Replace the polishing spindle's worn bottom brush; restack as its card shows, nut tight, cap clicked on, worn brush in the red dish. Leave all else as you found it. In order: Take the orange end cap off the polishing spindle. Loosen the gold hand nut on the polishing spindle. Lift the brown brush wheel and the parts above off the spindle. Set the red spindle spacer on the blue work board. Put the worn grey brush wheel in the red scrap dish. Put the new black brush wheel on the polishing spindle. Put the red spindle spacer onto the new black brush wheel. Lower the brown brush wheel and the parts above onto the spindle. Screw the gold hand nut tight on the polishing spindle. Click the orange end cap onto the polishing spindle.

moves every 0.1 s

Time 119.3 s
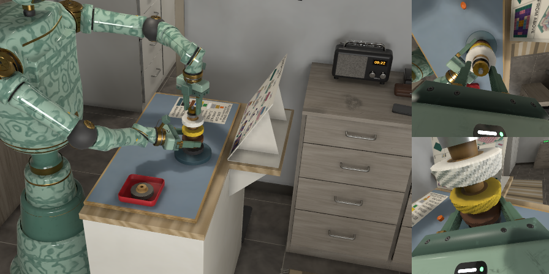C534 R500793689591526532533500406077e412745620 L497761685500600500587501451041e460709748

L500499500501441499500
L500499500501441499500
L500499500500441500500
L500500500500441500500
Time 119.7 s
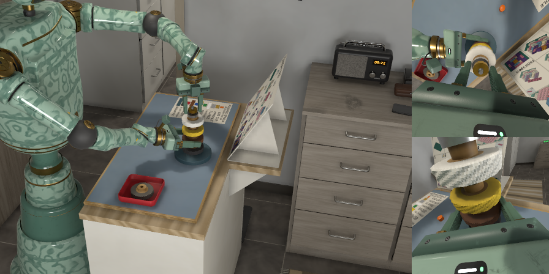C534 R500793689591526532533500406077e412745620 L497761685499600500593500537041e461705748

L499500500500441499500
L499499500500442499500
L500499500500441500500
L500499500500441500500
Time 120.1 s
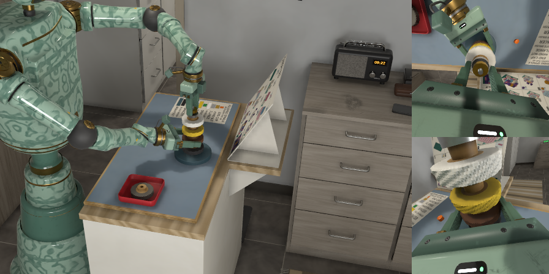C534 R500793689591526532533500406077e412744620 L497761685500600500529501596041e461700748

L500500500500441500500
L499500500500441500500
L500499500501441499500
L500499500501446499460
